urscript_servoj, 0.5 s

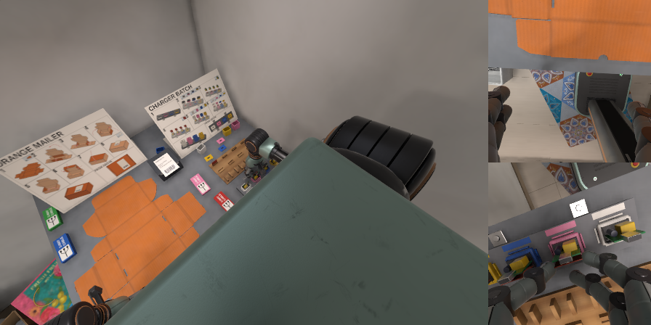R joints -13 25 104 25 -91 -67, 341 -349 68, -3 1 -100, 29 96 0, 21, tips 0 -24 145, 12 22 147, -12 7 146. L joints -30 15 134 13 -102 100, 250 269 141, 0 0 -100, 0 -100 0, 126, tips 0 75 145, 12 -74 147, -12 -74 147. Torso joints 869. Base. Camera 99 -47 816, 36 -35 -86, -69 -72 0
servoj([-0.2325, 0.4316, 1.8219, 0.4329, -1.5915, -1.1745]) # right
rq_move(213) # right
set_thumb([0.000, -0.024, 0.145]) # right
set_index([0.012, 0.022, 0.147]) # right
set_middle([-0.012, 0.007, 0.146]) # right
servoj([-0.5293, 0.2556, 2.3300, 0.2248, -1.7818, 1.7493]) # left
rq_move(0) # left
set_thumb([0.000, 0.075, 0.145]) # left
set_index([0.012, -0.074, 0.147]) # left
set_middle([-0.012, -0.074, 0.147]) # left
set_torso([0.869])
set_base([0.000, 0.000, 0.0000])

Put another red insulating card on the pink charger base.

servoj([-0.2331, 0.4265, 1.8164, 0.4273, -1.5862, -1.1778]) # right
rq_move(216) # right
set_thumb([0.000, -0.023, 0.145]) # right
set_index([0.012, 0.020, 0.147]) # right
